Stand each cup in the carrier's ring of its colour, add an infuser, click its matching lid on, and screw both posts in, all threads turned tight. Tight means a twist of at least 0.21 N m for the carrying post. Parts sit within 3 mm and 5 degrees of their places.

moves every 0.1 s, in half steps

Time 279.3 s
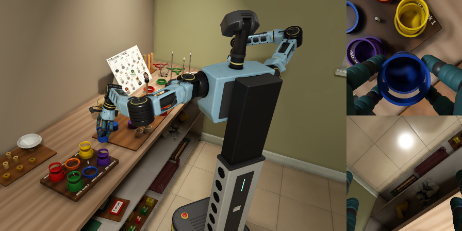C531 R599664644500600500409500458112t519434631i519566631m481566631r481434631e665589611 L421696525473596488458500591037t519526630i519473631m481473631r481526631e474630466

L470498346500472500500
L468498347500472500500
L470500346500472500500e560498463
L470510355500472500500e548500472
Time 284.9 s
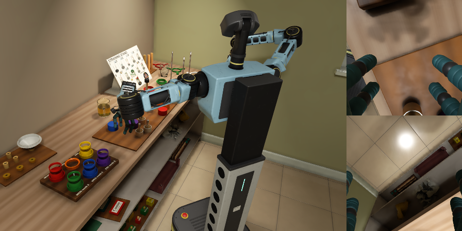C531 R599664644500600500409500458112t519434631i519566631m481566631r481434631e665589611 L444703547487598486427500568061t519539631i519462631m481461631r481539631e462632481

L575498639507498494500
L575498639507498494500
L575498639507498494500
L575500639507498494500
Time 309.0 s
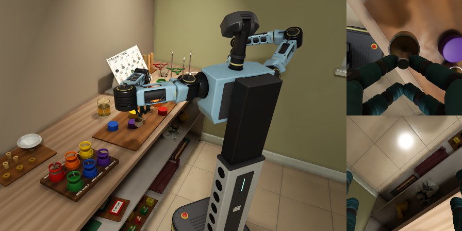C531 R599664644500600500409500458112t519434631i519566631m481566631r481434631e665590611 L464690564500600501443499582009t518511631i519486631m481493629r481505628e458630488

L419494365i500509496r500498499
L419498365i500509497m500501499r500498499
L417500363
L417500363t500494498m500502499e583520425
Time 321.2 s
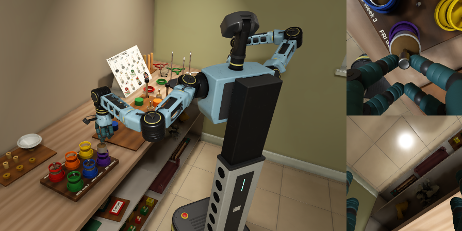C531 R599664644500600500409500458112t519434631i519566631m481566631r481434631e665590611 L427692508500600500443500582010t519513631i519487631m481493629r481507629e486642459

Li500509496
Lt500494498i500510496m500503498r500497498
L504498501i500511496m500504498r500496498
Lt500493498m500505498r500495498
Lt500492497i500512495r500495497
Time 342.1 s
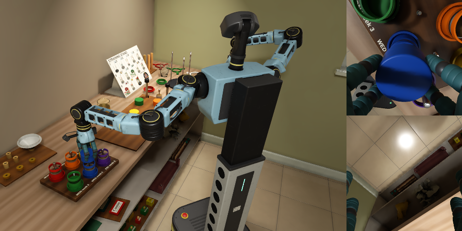C531 R599663644500600500409500458112t519434631i519566631m481566631r481434631e665590611 L413698485500600501443500582045t519530631i519469631m481471631r481529631e485641460

hold
hold
L504512501
L505524503
L505534503
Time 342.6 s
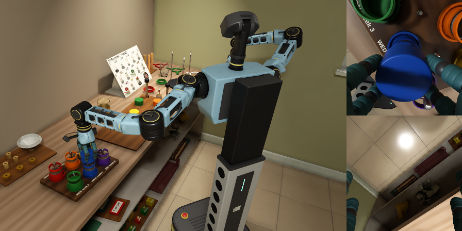C531 R599664644500600500409500458112t519434631i519566631m481566631r481434631e665590611 L413700485500600500443500582045t519530631i519469631m481471631r481529631e485641460

L502534501
L502532499
L502528499
L502524499
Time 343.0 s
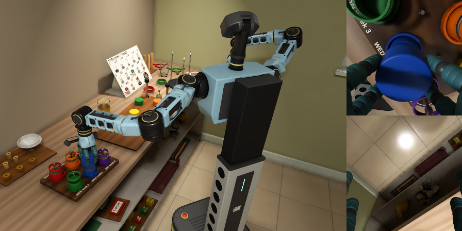C531 R599664644500600500409500458112t519434631i519566631m481566631r481434631e665590611 L413705485500600500443500582045t519530631i519469631m481471631r481529631e485642460

L502522499
L502520499
L502518499
L502518499
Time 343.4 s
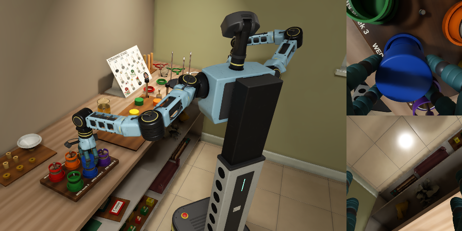C531 R599664644500600500409500458112t519434631i519566631m481566631r481434631e665590611 L413707486500600500443500582045t519530630i519469631m481471631r481529631e484642461

hold
hold
hold
L501506498t500488497i500519495m500519495r500482495e504508499
L501496498t500501500i500501500m500501500r500501500e504508499
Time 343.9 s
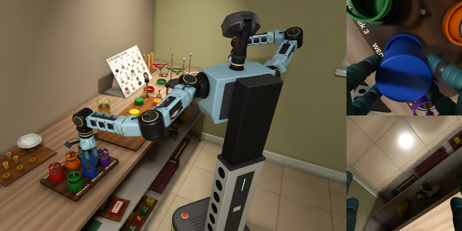C531 R599664644500600500409500458112t519434631i519566631m481566631r481434631e665590611 L413707486500600500443500582046t520530630i519469631m481470631r481530631e484642461

L499482498t500502500i500498500m500498500r500502500
L501466502t500503500i500496500m500496500r500503500
L508442521t499509500i500490500m500489500r500510500
L521424546t499514500i500487500m500486500r500515500
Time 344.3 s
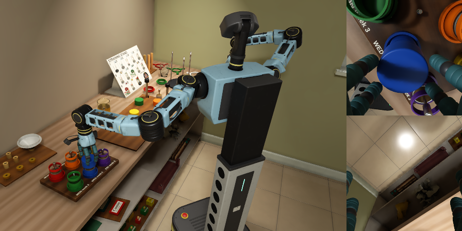C531 R598663644500600500409500458112t519434631i519566631m481566631r481434631e665590611 L413702487500600501443500582060t519538631i519462631m481463631r481536631e485642460

L533436582t499509500i500491500m500490500r500511500e494490502
L543460611i500497500m500496500r500505500e486496508
L548482630e477502515
L552494637e468500521
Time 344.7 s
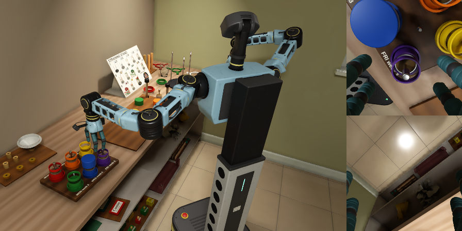C531 R599664644500600500409500458112t519434631i519566631m481566631r481434631e665590611 L419695503500600500443500582072t519544631i519456631m481456631r481544631e484640461

L553498641e458500530
L554498643e448496539
L556500642e444492544
L556500644e438488552
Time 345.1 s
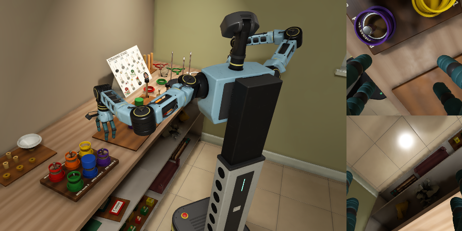C531 R599664644500600500409500458112t519434631i519566631m481566631r481434631e665590611 L427695526500600500443500582072t519544631i519456631m481456631r481544631e476640466

L556500642e434484562
L554498643e429476573
L553498641e428474586
L556498642
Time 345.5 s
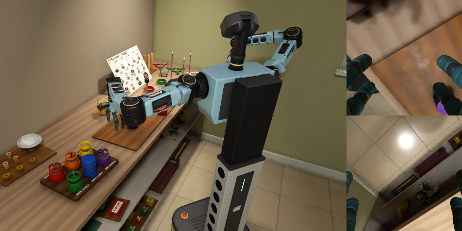C531 R599664644500600500409500458112t519434631i519566631m481566631r481434631e665590611 L435695548500600500443500582072t519544631i519456631m481456631r481544631e466636476

L556500642
L554502643
L553510641
L553522639
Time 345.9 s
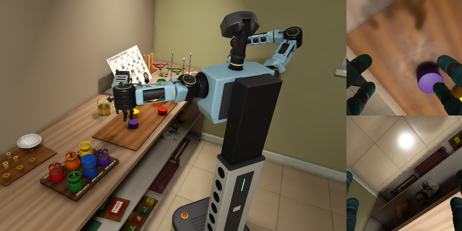C531 R599664644500600500409500458112t519434631i519566631m481566631r481434631e665590611 L442696570500600499443501582072t519544631i519456631m481456631r481544631e455630493

L551542633
L548564622
L540588599
L528602573502500501500
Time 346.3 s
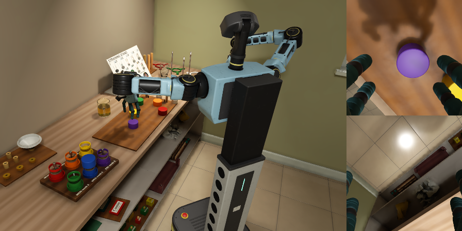C531 R599664644500600500409500458112t519434631i519566631m481566631r481434631e665590610 L449706589501600499443501582072t519544631i519456631m481456631r481544631e451626514

L518594545
L510574522
L505544509
hold
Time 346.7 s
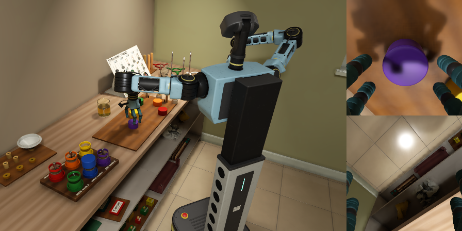C531 R599664644500600500409500458112t519434631i519566631m481566631r481434631e665590610 L451717593500600500443500582072t519544631i519456631m481456631r481544631e451628524

hold
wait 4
L501500498
L499500496
hold
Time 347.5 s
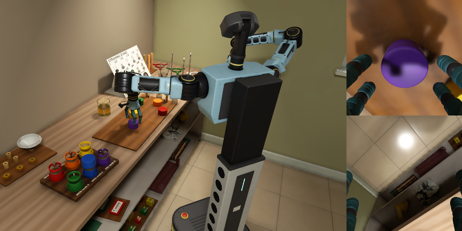C531 R599664644500600500409500458112t519434631i519566631m481566631r481434631e665590610 L451718593500600500443500582072t519544631i519456631m481456631r481544631e451629524

hold
hold
hold
L502512499t500494501i500505500m500505500r500495500
L502524499e501500518
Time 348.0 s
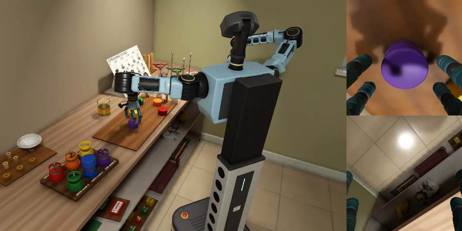C531 R599664644500600500409500458112t519434631i519566631m481566631r481434631e665590610 L450718593500600500443500582070t519543631i519457631m481457631r481543631e451629524

L502532499t500494500i500505500m500505500r500495500e502502524
L502532499t500495500i500505500m500505500r500495500e503504518
L502522499t500495500i500505500m500505500r500495500
L502514499t500495500i500505500m500505500r500495500
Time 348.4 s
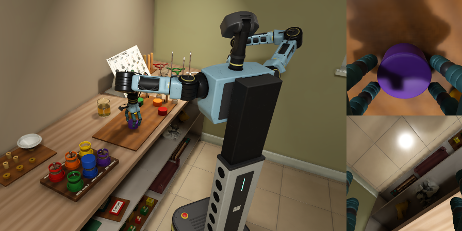C531 R599664644500600500409500458112t519434631i519566631m481566631r481434631e665591610 L450723593500600500443500582056t519535631i519463631m481463631r481537631e451629527

Lt500495500i500505500m500505500r500495500
L501500498t500495500i500505500m500505500r500495500
L501486498t500499500i500505500m500505500r500495500
L501468496i500500499m500500499r500495500
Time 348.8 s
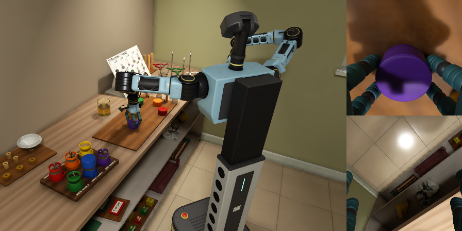C531 R599664644500600500409500458112t519434631i519566631m481566631r481434631e665591610 L451724593500600500443500582050t519532631i519467631m481467631r481532631e451630527

L497436488t500499500i500501500m500501500r500499500
L494406479t500489498i500515497m500515497r500486497
L488388458t500480495i500530492m500530492r500473492
L482384434t500475492i500538486m500538486r500464486
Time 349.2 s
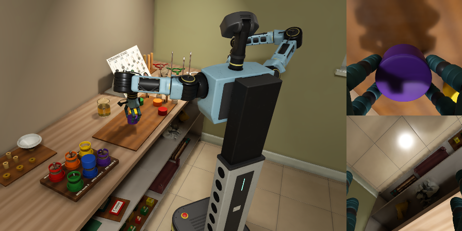C531 R599664644500600500409500458112t519434631i519566631m481566631r481434631e665591610 L450712591500600501443499582047t519531631i519468631m481469631r481530631e451627520

L473400408m500536486
L467418387
L463444371
L460464364
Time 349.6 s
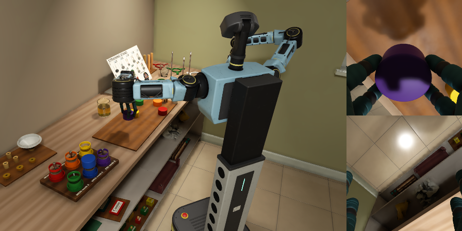C531 R599664644500600500409500458112t519434631i519566631m481566631r481434631e665591610 L445698575500600501443499582046t519530631i519468631m481469631r481529631e453628500

L459480358
L456490356
L458496356e568546394
L458500354
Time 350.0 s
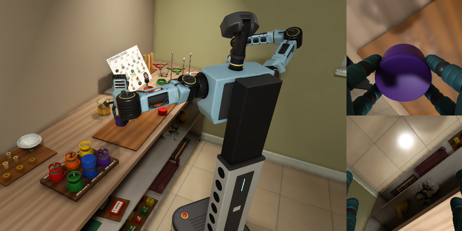C531 R599664644500600500409500458112t519434631i519566631m481566631r481434631e665591610 L438696554500600501443499582046t519530631i519468631m481469631r481529631e462634480

L458500356
L458502354
L458502354e573522434
L458502354e571520443
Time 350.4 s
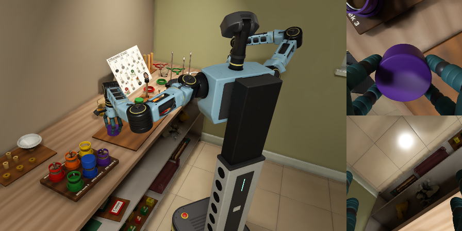C531 R599664644500600500409500458112t519434631i519566631m481566631r481434631e665590611 L432696532500600501443499582046t519530631i519468631m481469631r481529631e474639467

L459502360e564516453
L462506367e553508465
L469508394
L479510423
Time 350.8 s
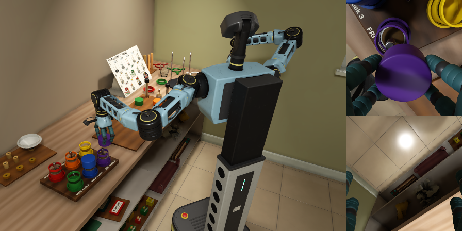C531 R599663644500600500409500458112t519434631i519566631m481566631r481434631e665590611 L426697513500600501443499582046t519530631i519468631m481469631r481529631e484642461

L490508455498500501500
L496504476
hold
hold
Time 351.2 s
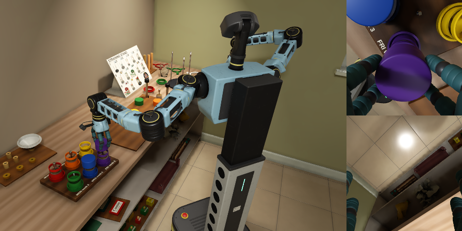C531 R599664644500600500409500458112t519434631i519566631m481566631r481434631e665590611 L424698506500600500443500582046t519530631i519468631m481469631r481529631e485641460

hold
hold
L502512501
L503524503
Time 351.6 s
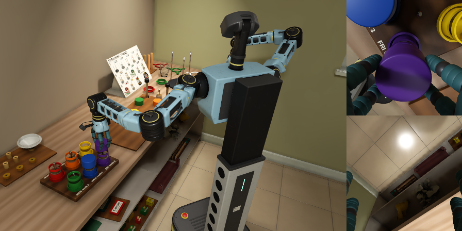C531 R599664644500600500409500458112t519434631i519566631m481566631r481434631e665590611 L424699506500600500443500582046t519530631i519468631m481469631r481529631e485641460

L503534503
L502536501
L504532499e501510502
L502528499
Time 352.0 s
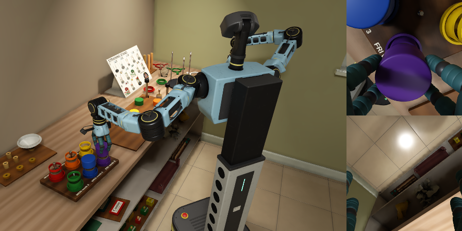C531 R599664644500600500409500458112t519434631i519566631m481566631r481434631e665590611 L424704506500600500443500582046t519530631i519468631m481469631r481529631e485642460

L502524499
L502522499
L502520499
L501518498
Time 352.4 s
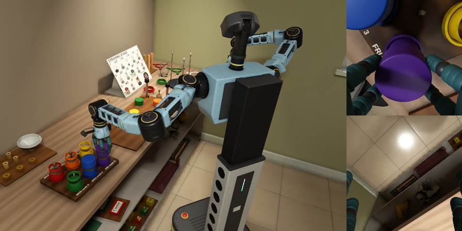C531 R599664644500600500409500458112t519434631i519566631m481566631r481434631e665590611 L424707506500600500443500582045t519530631i519468631m481469631r481529631e485642461

L501518498
hold
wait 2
L499506498t500488497i500519495m500519495r500482495
L499496498t500499500i500499500m500499500r500499500
